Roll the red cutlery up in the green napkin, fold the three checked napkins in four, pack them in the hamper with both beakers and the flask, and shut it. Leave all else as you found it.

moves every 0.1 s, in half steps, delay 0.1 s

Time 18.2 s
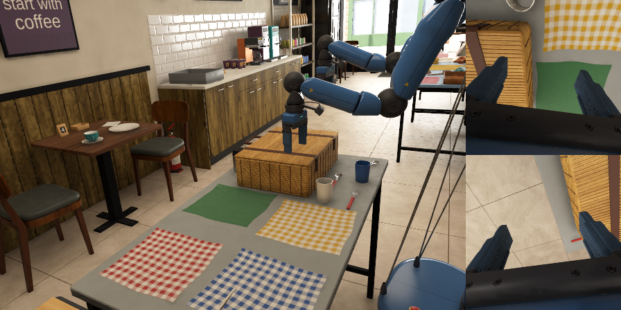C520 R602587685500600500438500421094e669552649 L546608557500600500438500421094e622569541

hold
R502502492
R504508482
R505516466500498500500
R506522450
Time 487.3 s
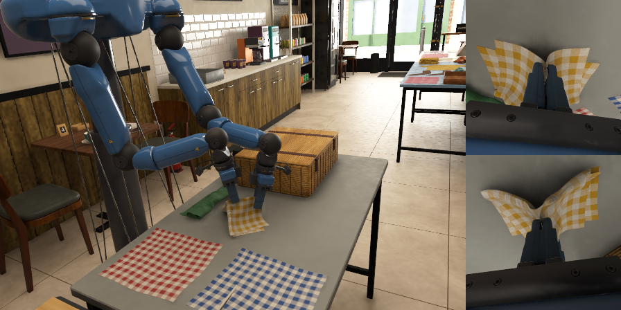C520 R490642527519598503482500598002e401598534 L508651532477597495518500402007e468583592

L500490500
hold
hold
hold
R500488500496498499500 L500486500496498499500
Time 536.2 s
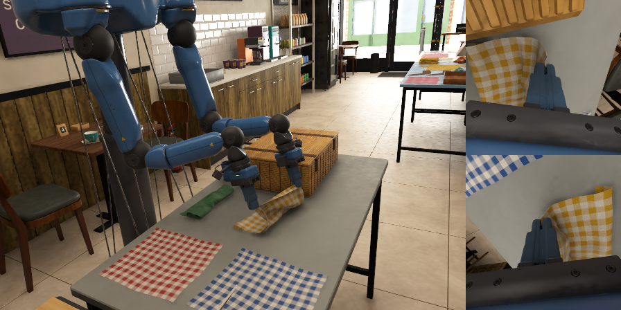C520 R505637504523594475436534569002e413594527 L546641546523594474564465431002e468592608

R508504491500498502500 L509504494505496497500
R516510483502496502500 L517508487510492492500
R519514477503496503500 L520510482510490490500
R521516476502496502500 L521510478512490490500
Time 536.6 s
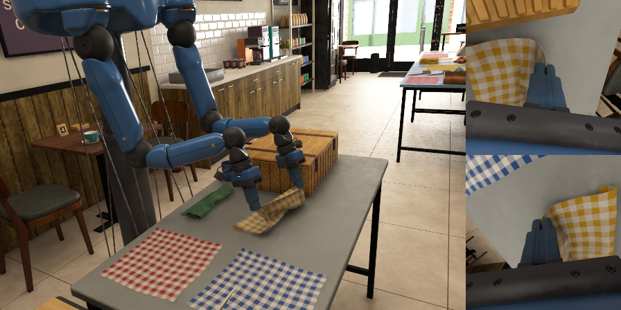C520 R507638503523594476435533568002e415594526 L548642545526594477565465432002e469592606

R523516476502496502500 L521510478513488488500
R523516476502496502500 L521510480513488488500
R524516474502496502500 L521512480510490490500
R523518476503496503500 L523512480510490490500
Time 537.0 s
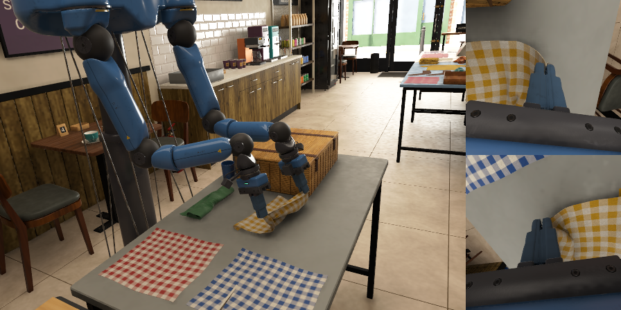C520 R512642498522595478432531566002e421592524 L553644540535593488567466434002e472589600

R523516476503496503500 L523512480508492491500
R523516476501496504500 L521514480506494493500
R524518474502496502500 L520514482504494493500
R523518476502498502500 L520514482502494492500
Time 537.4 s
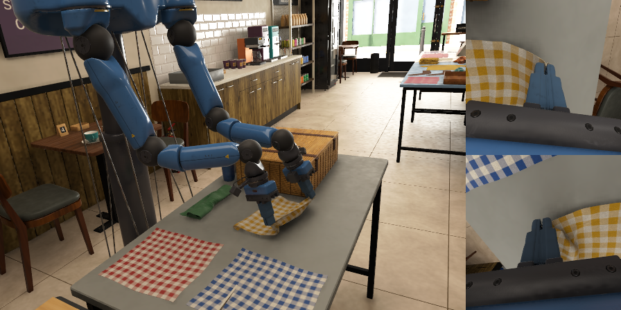C520 R518646492521596481429528565002e427589521 L557648536541591496569466436002e476586594

R521518476502498502500 L520516482499496494500
R521518476503498503500 L522516482497498495500
R521518476 L522516482495500495500
R523518476502500502500 L522518482493500496500
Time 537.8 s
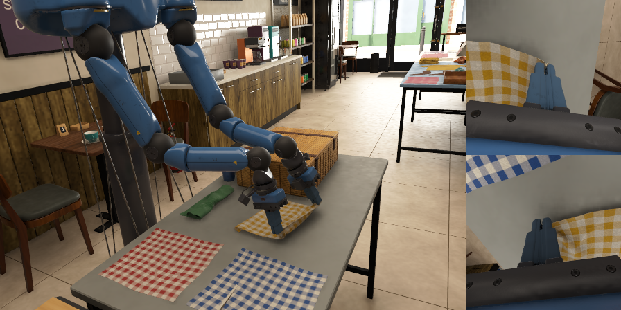C520 R523651487520597483427526564002e434586518 L562651531545589497569462439002e480582589

R523520476501500504500 L522520484492502498500
R521520476501500504500 L524518485490502498500
R521520476502500502500 L522518484490502498500
R521518476502500502500 L522518484490502498500
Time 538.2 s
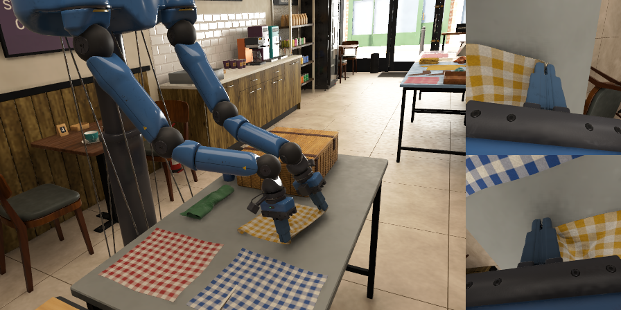C520 R528655483517597485427523564002e443580514 L567655527547588491568457440002e485578585

R519516479502502502500 L519516486493502496500
R514512484502502502500 L517512489495502497500
R506506491 L509506496
L504500501
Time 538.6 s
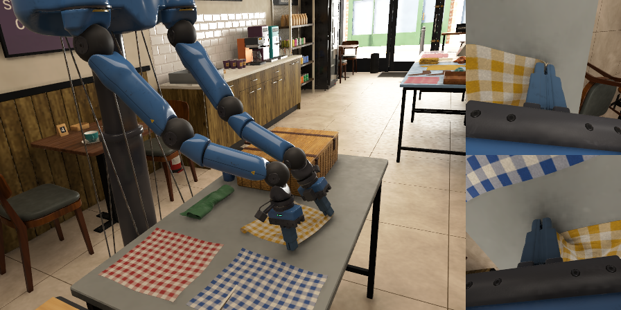C520 R532659479516598486427521565002e452573510 L571659523548586485566453442002e490573582

hold
hold
R498498498
R498498498500500502528 L502500502500500500528
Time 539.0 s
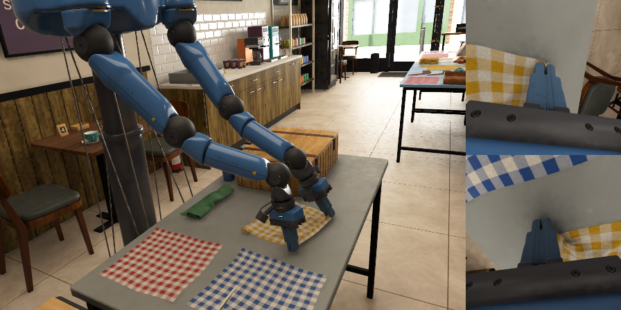C520 R532660478516598486427521565002e453572510 L571659523548586485566452442002e491572581

hold
hold
hold
hold
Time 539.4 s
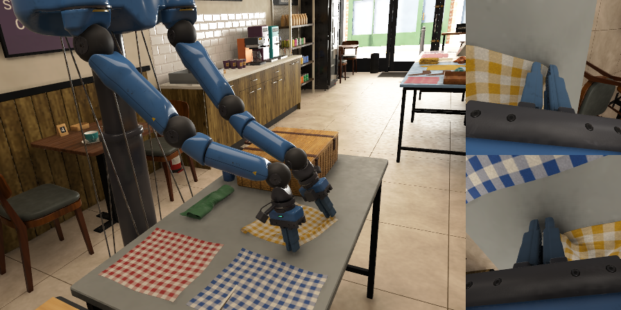C520 R532660478515598486426521564015e453572509 L572659523549586484566452442017e491572581

hold
R502496498 L497506503
R502486498 L497496503502500502500
R498476498500500500504 L495486505503500505503
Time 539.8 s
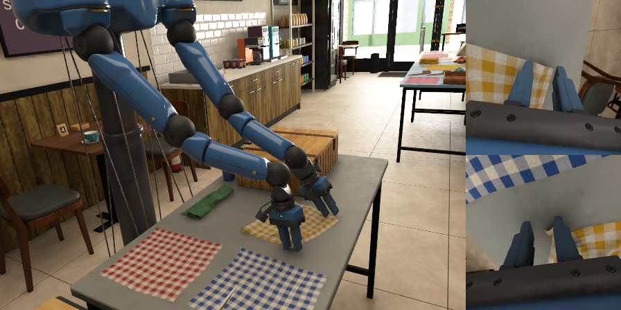C520 R532659478515598486426521564030e452572510 L572658523549586484566452442030e490573582

R496470499502500500500 L495476503503500505500
R491466506 L493468505505500505504
R485460513503502505500 L484466509508500510500
R477460522507502508500 L475464511509502514500
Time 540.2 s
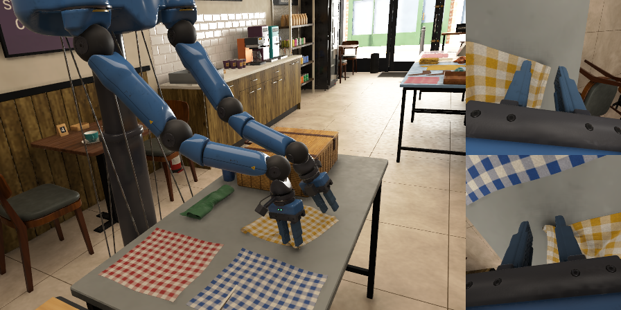C520 R531652479515598487426519565034e448576511 L570653524545589488568457440034e488575584

R476460526509502508500 L472462515511502517500
R471466531508502510500 L468464518511502517500
R471468533506500509500 L465466519513504517500
R470474537507500508503 L463470521512504519503
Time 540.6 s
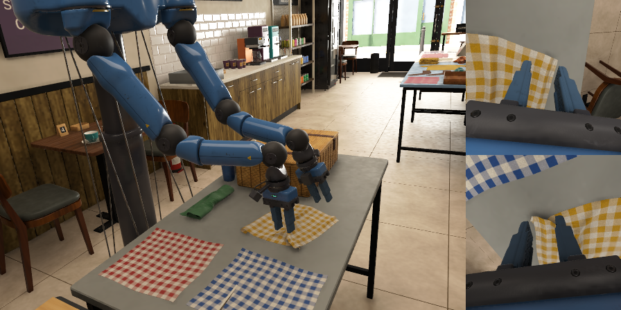C520 R526644484509599492427512567034e445579513 L565645527535593493571469437034e487577585

R469482540507502508500 L459476522514502521500
R468490544507502508505 L454484525514502521504
R468494544507502508500 L453490527514502519500
R471496539505502505503 L458496524512502519506
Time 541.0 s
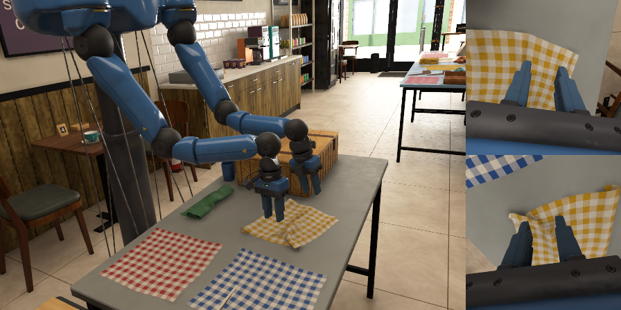C520 R519640493503600497426505568037e440582516 L555640532521598502573486433034e486578586

R477496530505502505500 L470496518509502514500
R488498520 L481496512506500509500
hold
R498500502
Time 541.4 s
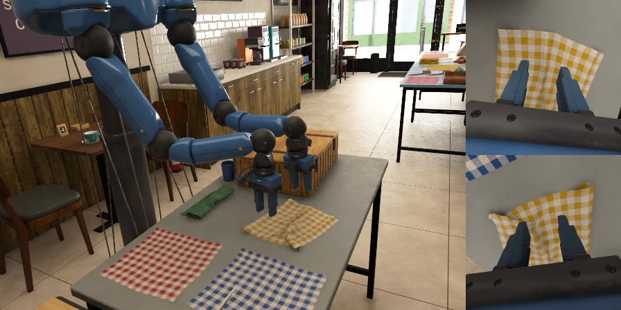C520 R514639499500600500427500569040e437585518 L548639536510599509573499431040e485579586

hold
hold
hold
hold
R506512499500500500497 L504512501498500502497
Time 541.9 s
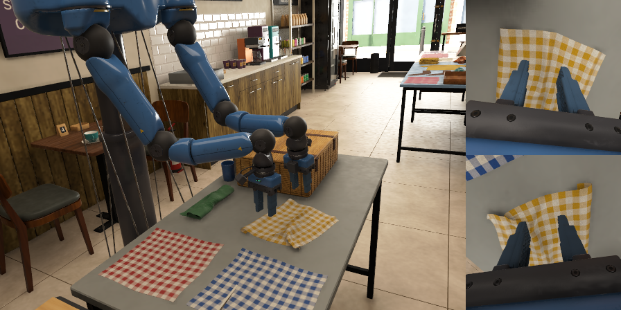C520 R514639499500600500427500569040e437585519 L548639536509599509573500432040e485579586

R510524500500500500495 L510524502495498505495
R514534501 L516534501490498508500
R516540499 L518540502490498508500
R515540499500500500495 L518540504491496506500
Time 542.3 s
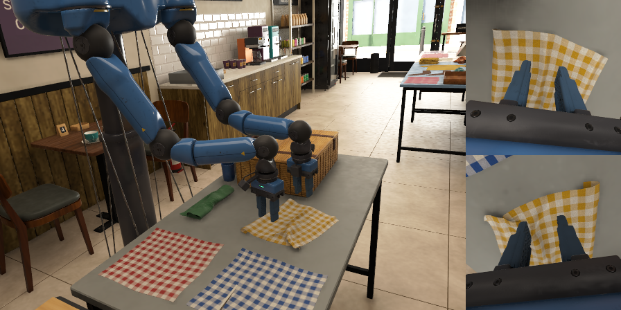C520 R516645499500600500427500569035e439584518 L551645537505600505574500432035e488577586

R510538500500500498497 L514538501492496507497
R508534502 L510534502495498505500
R504530501 L506530501496500501500
R502526500 L502526500
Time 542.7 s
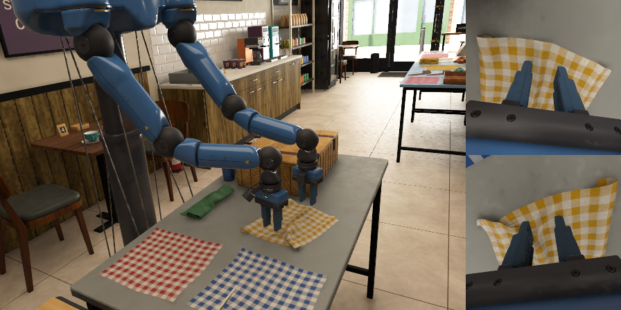C520 R519654499500600500427500569032e442582518 L554654537500600500575500434032e493573585

R500524500 L500524500
R500520500 L500522500500500502500
R500520500 L500520498
R500518500 L500518498
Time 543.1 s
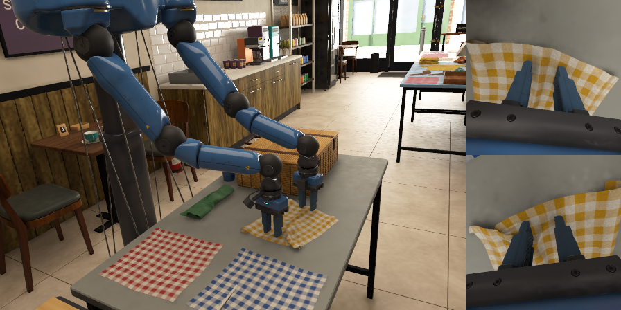C520 R519660499500600500427500569032e444580517 L554660537500600499575500434032e496570583

R500516500 L500518500
R500510500
hold
hold
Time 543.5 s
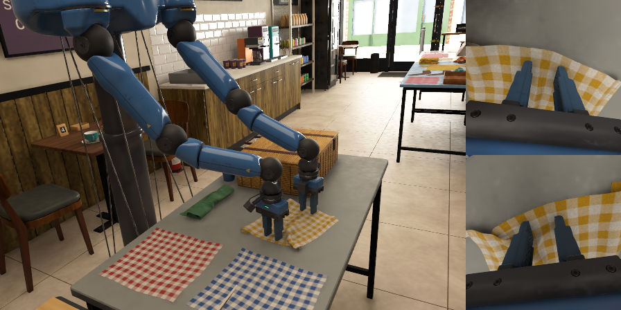C520 R519661499501600500427500569032e445580517 L554661537500600499575500434032e498567582

L500504500
hold
hold
R498504500500500502493 L500504502500500500493
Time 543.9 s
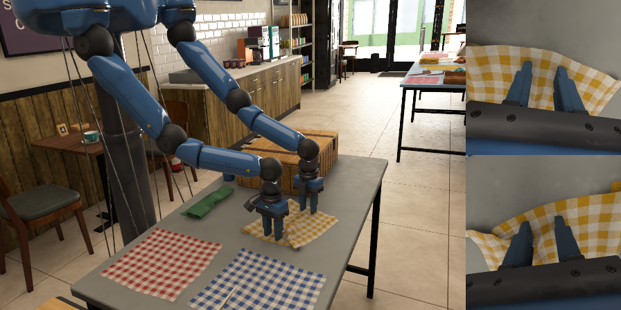C520 R519661499501600500427500569032e445580517 L554661537500600499575500434032e498567582

hold
hold
R498504500500500500504 L500504500500500500504
hold
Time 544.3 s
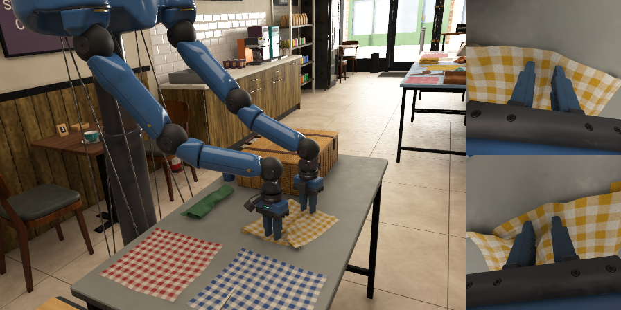C520 R519661499500600500427500569025e445580517 L554661537500600500575500434026e498567582

hold
R500504502500500500497
R500504502500500500493 L500504500498500500493
hold
R498504500 L498504500500500500500
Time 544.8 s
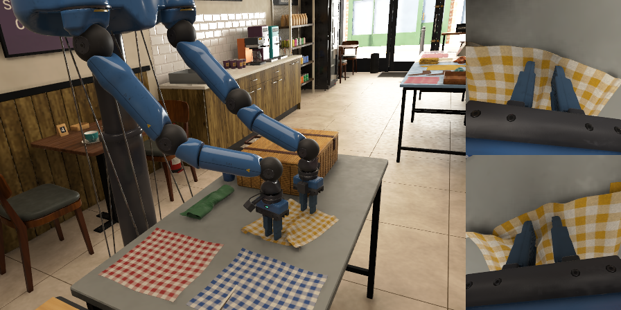C520 R519661499500600500427501569019e445580517 L554661537500600499575499434026e498568582

R498504500502500500497
L500504500
hold
R498504500500500500496 L500504500500500500493
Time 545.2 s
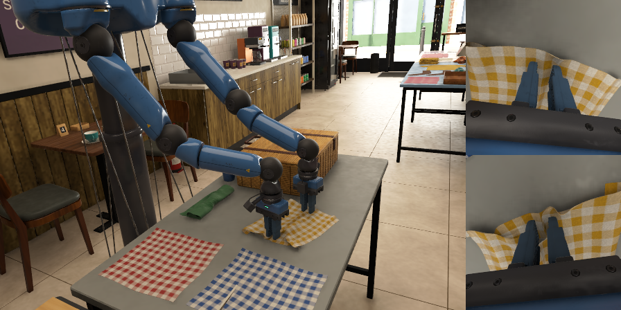C520 R519661499500600500427500569016e445580517 L554661537500600499575499434019e498568582

hold
R500504500500500502497
hold
hold
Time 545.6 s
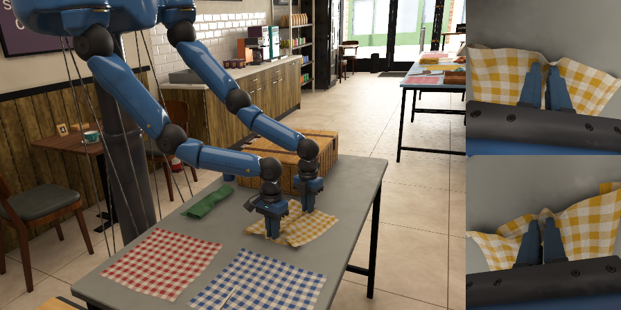C520 R519661499500600500427500569009e445580517 L554661537500600500575500434012e498568582

R498504500500500500503
R498504500500500500495 L500504500500500500494
R500504500500500500495 L500504500500500500494
R500504500500500500494 L500504500500500500494
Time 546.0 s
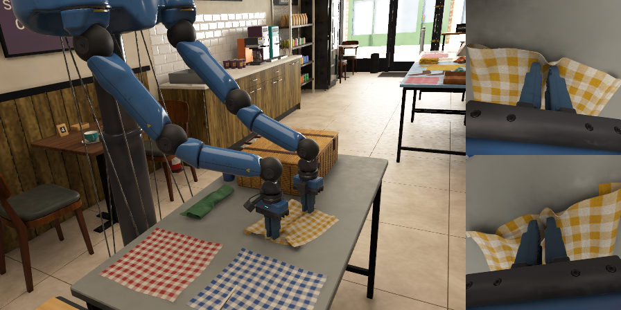C520 R519661499500600500427500569012e445580517 L554661537500600499575500434012e498568582

R500504500500500500494
R500504500502500500495 L500504500500500500495
hold
R498504500
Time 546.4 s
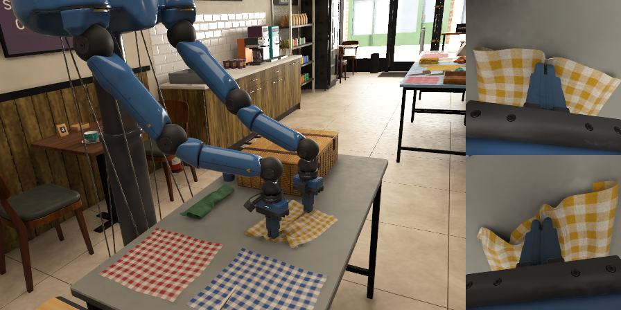C520 R519661499500600500427500569003e445580517 L554661537500600499575499434002e498568582

hold
hold
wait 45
R496492499 L500490502
R496478499 L500478502
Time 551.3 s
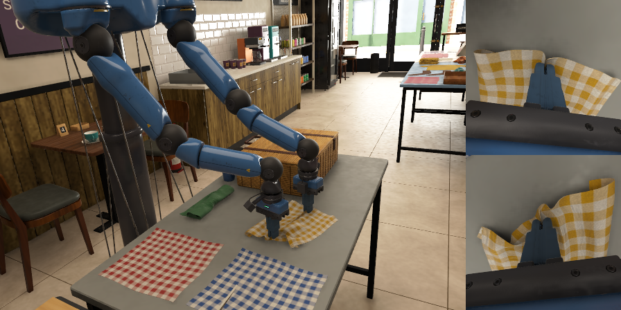C520 R519661499500600500427500569002e444580517 L554661537500600499575500434002e497569583

R498468500 L500466502
R498460500 L498460502
R498458500 L498458502
R498460500498498500500 L498458502
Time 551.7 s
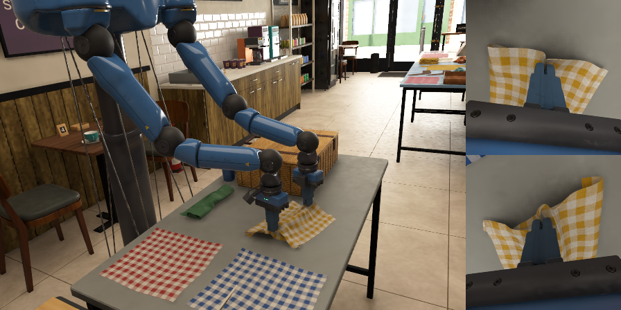C520 R519654499500600501427500569002e442581517 L554654537500600499575499434002e494573585

R498460500 L498458502498498500500
R498458500498498500500 L497458503498496498500
R500454500497496497500 L494456507498496498500
R500454502497494497500 L492454507497496497500
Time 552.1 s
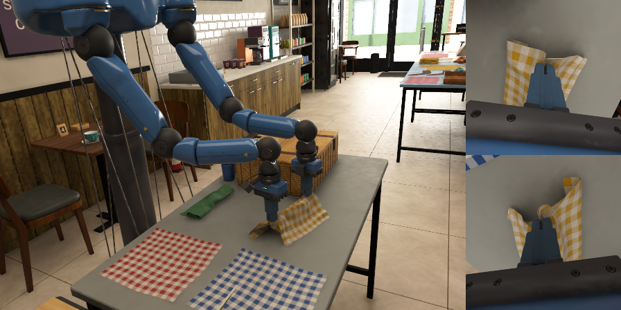C520 R519644499501600499426502568002e440583518 L553644537501600498576498435002e490576588

R498454502497494497500 L492454509497494495500
R500452502495492495500 L491454512497492493500
R504454501495486493500 L486452517495486493500
R510456500495480493500 L481456523495480493500
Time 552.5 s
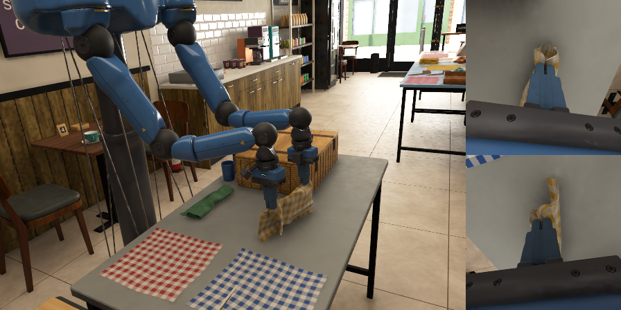C520 R519634500506600496422507563002e438584519 L551634540506600495579493440002e486581592

R514464501495476493500 L478464528495476493500
R516474503495472493500 L475472530497472493500
R518482504497470493500 L473482529499470494500
R522486505499470494500 L471488529499470496500
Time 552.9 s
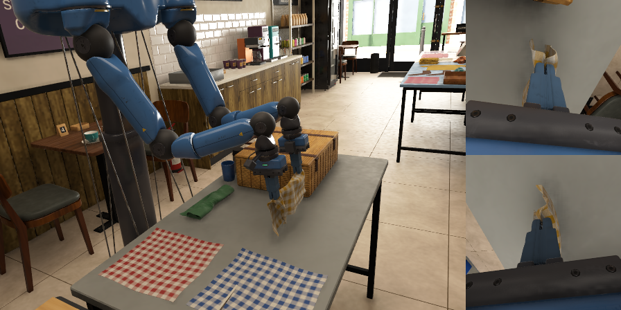C520 R522627500512599495412513546002e438584520 L546626546512599494589486457002e479586597

R522490505499472496500 L472490527499470496500
R521494507497472495500 L472492525499470496500
R522494511497470493500 L473494523499470496500
R522494511499470494500 L473496523499470494500
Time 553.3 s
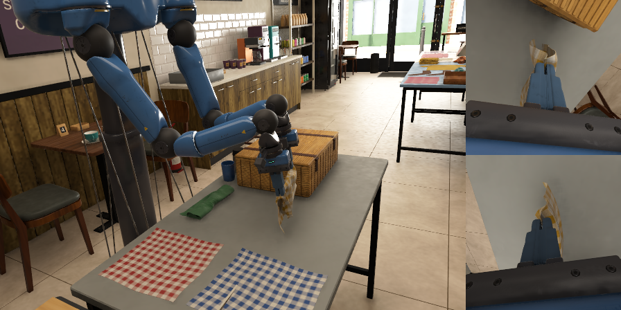C520 R527625502517598497405517525002e440583519 L540624551517598496596482479002e472590602

R522494513499470496500 L471496522499470494500
R524492513499470496500 L469494520499470496500
R523492515499470494500 L470494516499470496500
R521494517497472493500 L472496515499472496500
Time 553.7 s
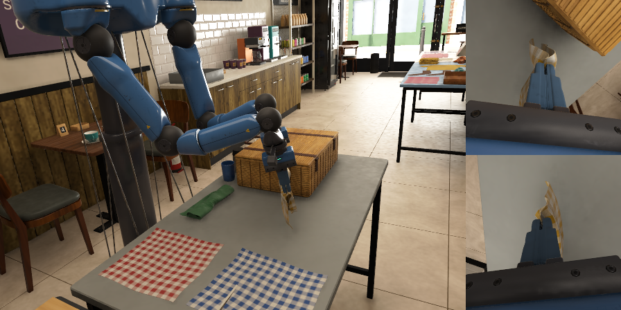C520 R532623505521598501402521502002e443581519 L533623556522598499598478502002e465592606

R519494514497476495500 L477498512500476498500
R514494511498482498500 L484498509500482498500
R507496506500492498500 L491498504
L496500501500498500500
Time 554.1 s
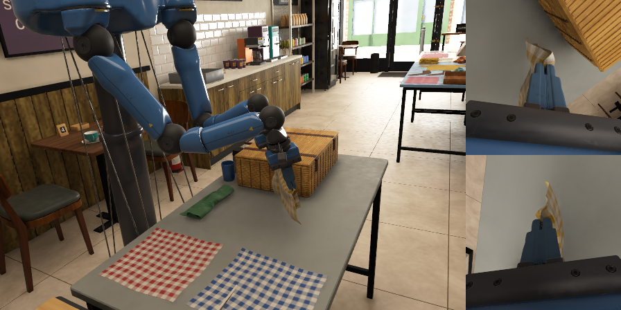C520 R536622508524597503404524486002e445580520 L529622558524597503596476517002e461594609

hold
hold
hold
hold
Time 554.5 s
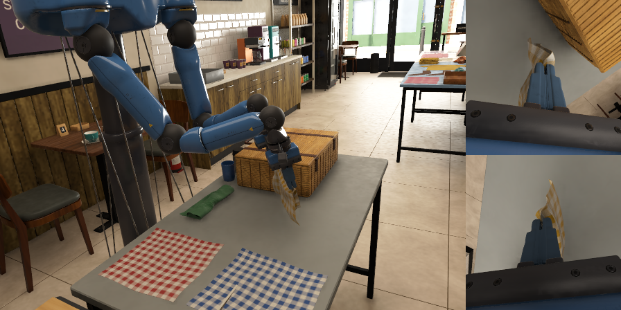C520 R536622508524597504404524486002e445580520 L528623558524597503595476517002e461594609

hold
hold
hold
hold
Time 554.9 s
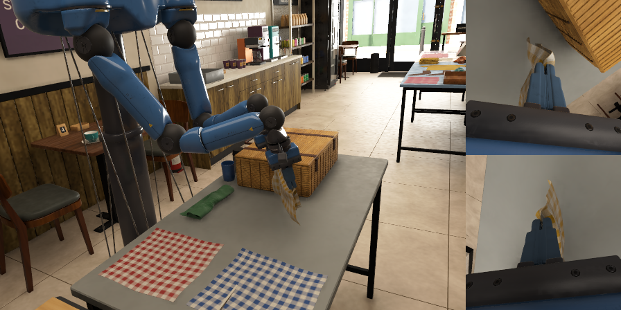C520 R536622508524597504404524486002e445580520 L528623558524597503596476517002e461594609

hold
hold
hold
hold
hold
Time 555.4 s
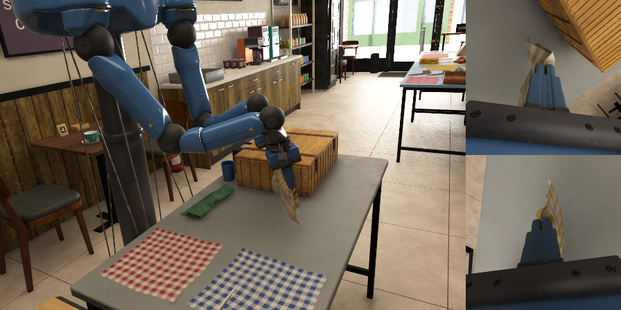C520 R536622508524597504404524487002e445580520 L528622558524597503596476517002e461594609

hold
R490506498501498496500 L490506500501500496500
R478512495501498494500 L478512497502500492500
R467518493500500490500 L466518495502500490500
R457522493501500488500 L457522493502500488500
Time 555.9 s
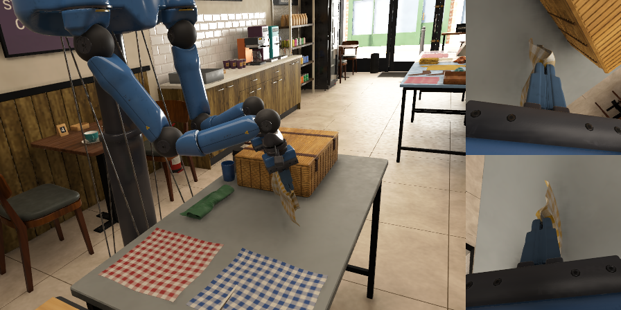C520 R533624507527596504405527486002e441582520 L526624558528596503595472517002e459594610

R453526492502500488500 L453524492501500488500
R453524492502500488500 L453526492500500490500
R455526492501500488500 L455528492502498490500
R457530493501500488500 L457530493502498488500
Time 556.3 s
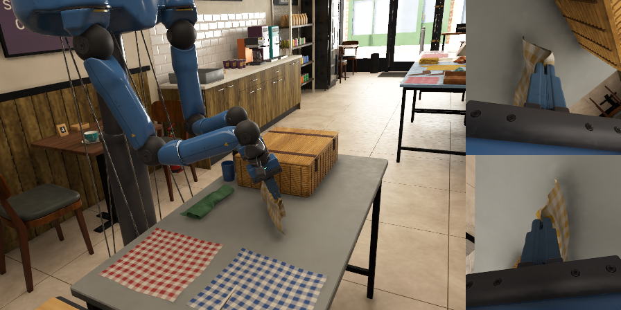C520 R523630505536593506408536486002e427589521 L515630556536593505592464517002e451596616

R457532493502500488500 L457532493501500488500
R458534493502500488500 L458532493501500488500
R463534492500502490500 L460534494502500490500
R464536495500500490500 L464536495502500492500
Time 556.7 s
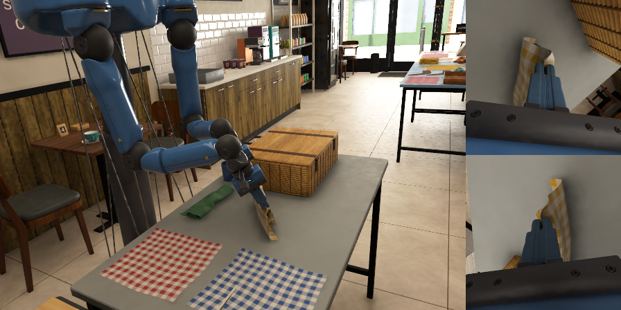C520 R513637504544589507411545487002e413594523 L506637554545589506588455517002e447596622

R466536495502500490500 L466536495502500492500
R466538495502500492500 L468536495502500492500
R469538493502500492500 L469538493502500492500
R471536494502500492500 L470536496502500492500
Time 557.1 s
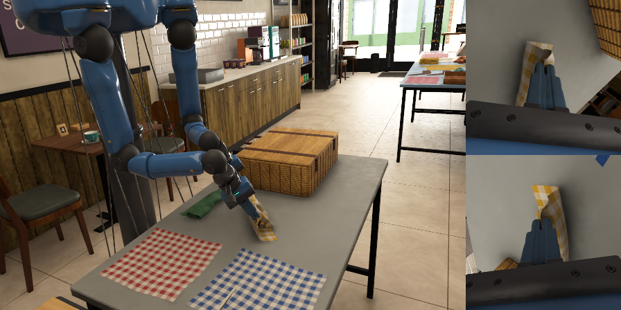C520 R506645502550586508415551488002e403596526 L498646553550586507585449516002e446596625

R473534494500500492500 L472534496499500494500
R476532497499500494500 L474534497499500494500
R478532497501500494500 L478532495501502494500
R480532496501500494500 L480530496501500494500
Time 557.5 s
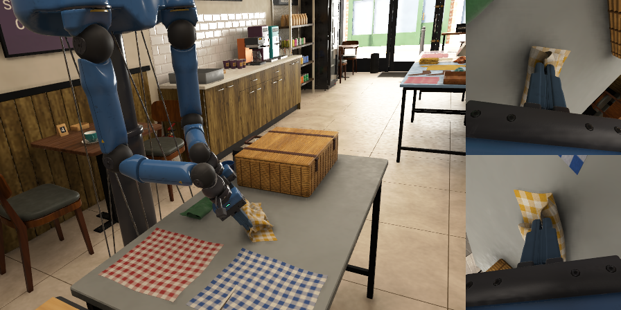C520 R500653501555583508418555488002e396596528 L492653552555583508582444516002e446596626

R482526496501500494500 L482526496501500494500
R486520497499502496500 L486520497
R492510498498502498500 L494510499500500498500
hold
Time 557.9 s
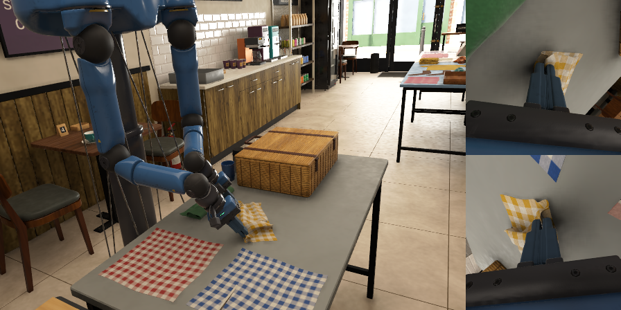C520 R497658501558581508420559489002e392596530 L489659551558581508579441515002e446596625

hold
hold
hold
R500500500500498500518
hold
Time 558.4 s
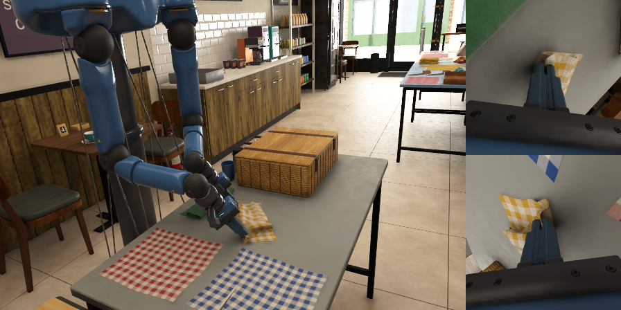C520 R497658501558581508420558488002e392596530 L489659551558581508579441515002e446596625

hold
hold
hold
hold
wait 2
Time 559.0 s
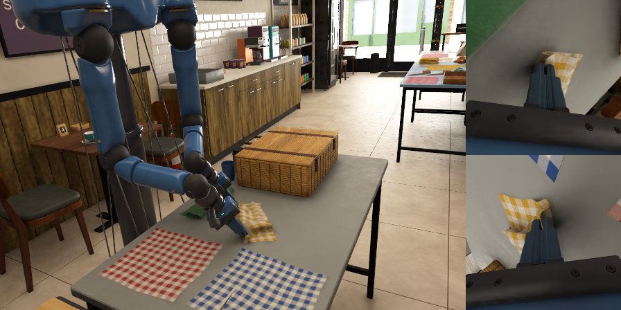C520 R497658501558581509420559488017e392596530 L489659551558581508579441515002e446596625

hold
hold
R500498500
R498490500500500508500
R494480499499500516500
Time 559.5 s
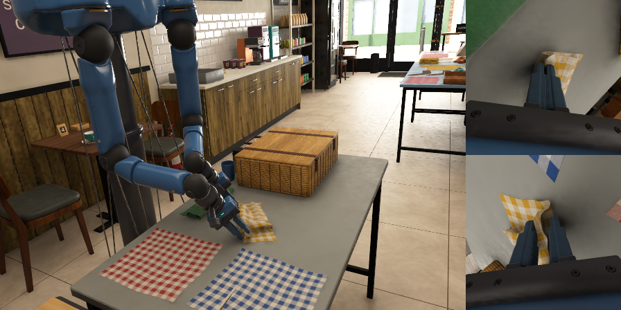C520 R496658501557582509419558488020e392596530 L489659551558581508579441515002e446596625

R496472499498502520500
R498472502499508522500
R501474504502516521500
R505478507504524519497
